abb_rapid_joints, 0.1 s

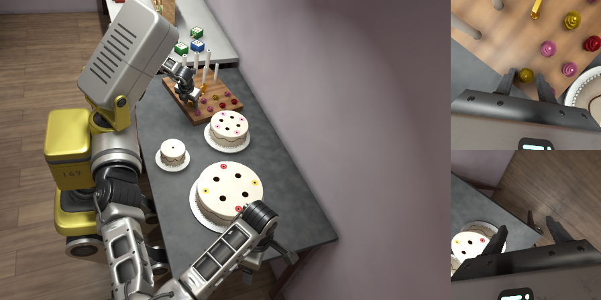R joints 145 83 -125 114 -83 102 -115, 360 -403 269, 12 -8 -99, -57 -82 0, 80. L joints 114 90 -137 118 -122 67 -95, 362 451 53, 24 25 -94, 72 -69 0, 44. Torso joints 343. Base. Camera 105 -681 1062, 26 62 -74, 96 -23 14
T_ROB_R: MoveAbsJ [145.0,82.8,-124.9,114.5,-83.4,101.9,-115.2], vmax, fine, tool0;
T_ROB_R: g_MoveTo 80.0;
T_ROB_L: MoveAbsJ [114.3,89.7,-136.8,118.4,-122.5,66.8,-95.4], vmax, fine, tool0;
T_ROB_L: g_MoveTo 44.1;
Set_torso [343.4];
Set_base [0.0,0.0,0.0];

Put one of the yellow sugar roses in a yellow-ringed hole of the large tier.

T_ROB_L: MoveAbsJ [114.3,89.6,-136.8,118.4,-122.5,66.7,-95.3], vmax, fine, tool0;
T_ROB_L: g_MoveTo 26.8;
Set_base [-0.3,0.0,0.0];
